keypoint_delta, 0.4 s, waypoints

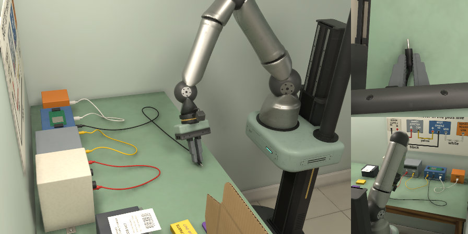R 102 720 1047, 21 89 -41, -89 0 -46, 10. Base. Camera 743, 2 48 88, 100 -4 0

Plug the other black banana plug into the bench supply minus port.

R495450475463500480477500500 B500500500
